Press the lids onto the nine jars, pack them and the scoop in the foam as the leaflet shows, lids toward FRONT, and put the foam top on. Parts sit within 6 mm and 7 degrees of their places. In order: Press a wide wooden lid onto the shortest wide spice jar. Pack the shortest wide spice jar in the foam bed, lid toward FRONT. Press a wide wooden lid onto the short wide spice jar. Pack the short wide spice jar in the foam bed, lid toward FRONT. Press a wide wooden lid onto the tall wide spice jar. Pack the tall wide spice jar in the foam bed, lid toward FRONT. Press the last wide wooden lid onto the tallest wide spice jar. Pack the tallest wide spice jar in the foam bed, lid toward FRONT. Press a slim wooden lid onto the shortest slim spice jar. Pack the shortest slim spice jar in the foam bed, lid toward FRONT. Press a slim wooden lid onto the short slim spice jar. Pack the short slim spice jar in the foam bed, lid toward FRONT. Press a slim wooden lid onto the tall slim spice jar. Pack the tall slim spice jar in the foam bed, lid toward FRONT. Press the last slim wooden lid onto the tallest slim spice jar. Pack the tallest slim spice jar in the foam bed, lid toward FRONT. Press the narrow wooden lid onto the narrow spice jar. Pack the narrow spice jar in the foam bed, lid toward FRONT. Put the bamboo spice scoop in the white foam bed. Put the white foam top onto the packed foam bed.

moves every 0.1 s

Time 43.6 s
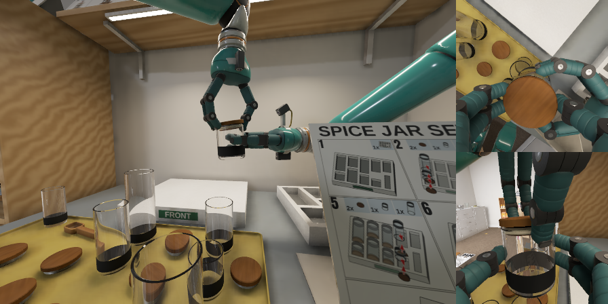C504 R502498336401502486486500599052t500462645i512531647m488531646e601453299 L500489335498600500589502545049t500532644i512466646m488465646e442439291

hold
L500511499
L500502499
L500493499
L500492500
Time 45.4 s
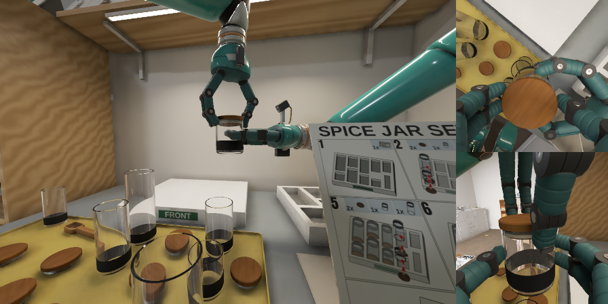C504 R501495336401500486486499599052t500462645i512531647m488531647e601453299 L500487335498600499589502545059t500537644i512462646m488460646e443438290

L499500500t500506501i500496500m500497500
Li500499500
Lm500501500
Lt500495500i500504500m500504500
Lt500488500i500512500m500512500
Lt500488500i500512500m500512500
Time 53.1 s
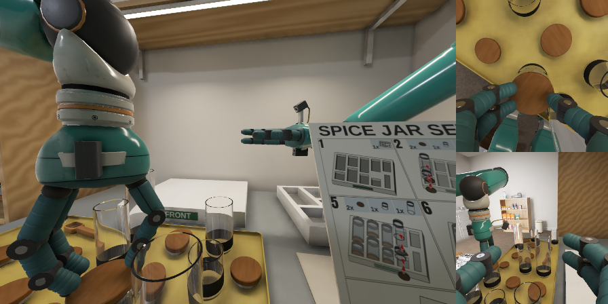C504 R513495338401500486486499599072t500455645i512544647m488544647e607453295 L465531290498600499590503544032t500525645i512475646m488475646e395453279

Lt500493498i500506499m500505499
Lt500481493i500516496m500515496
Lt500497500i500503500m500502500
Lt500487496i500511497m500511497
Lt500511504i500493502m500494502
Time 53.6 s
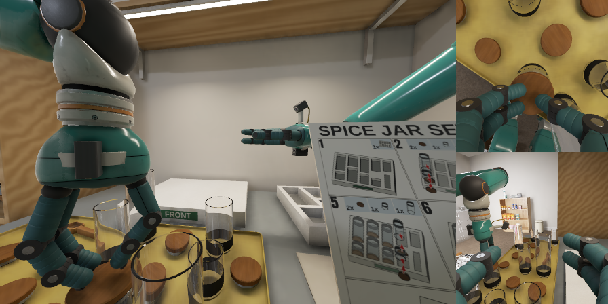C504 R513495338401500486486499599072t500455645i512544647m488544647e607453295 L465531290498600499590503544011t500513642i512485645m488484645e395453279

R501497499 L500501500i500494502m500495502
R503491496 L500502499
R504490496 L500505498
L500507499
R501499500 L500509500
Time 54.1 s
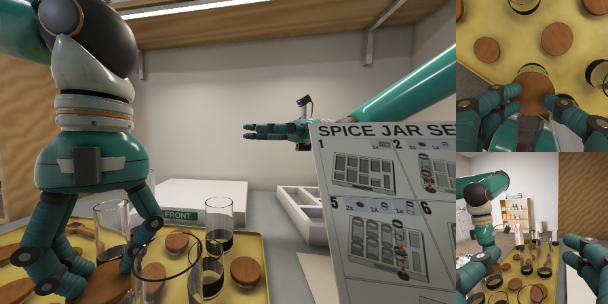C504 R514492337401500486486499599072t500455645i512544647m488544647e608451294 L465532290498600499590502544024t500521645i512479646m488479646e395454279

L500512500t500501501
L500514500e502505503
Lt500499501i500503500m500502500
L499504499t500494499i500507499m500507499
L499488499t500488496i500512497m500512497
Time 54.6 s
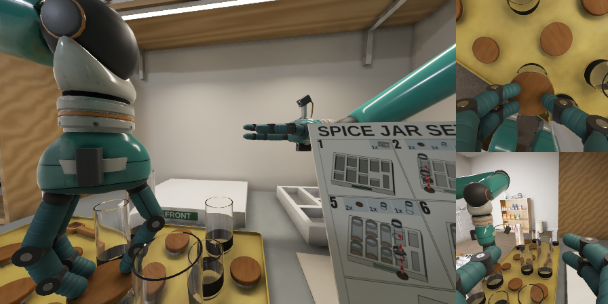C504 R514492337401500486486500599072t500455645i512544647m488544647e608451294 L465532290498600499590502544022t500520644i512480646m488480646e396453280

L499468500t500486494i500512496m500512496
L500452500t500507502i500495501m500495501
L500451500i500491503m500491503e498472488
L500469500
L500489500
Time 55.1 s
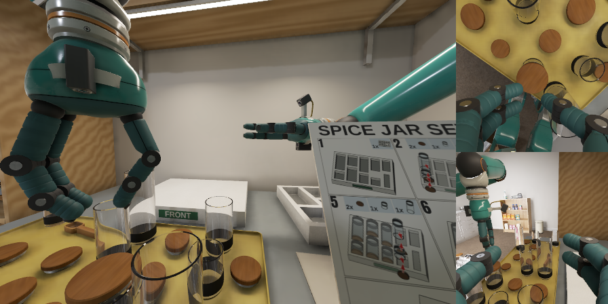C504 R514492337401500486486499599072t500455645i512544647m488544647e608451293 L465512290498600499590502544023t500521645i512481646m488480646e394442275

hold
hold
L500500500
hold
hold
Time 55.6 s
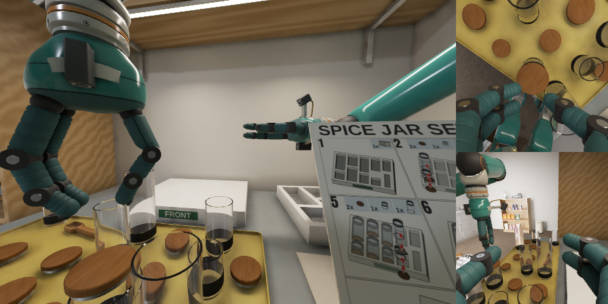C504 R514492337401500486486499599072t500455645i512544647m488544647e608451293 L465512290498600499590502544026t500522645i512479647m488479647e394442275

L500490500
L500482500
L500487500
L500496500
hold
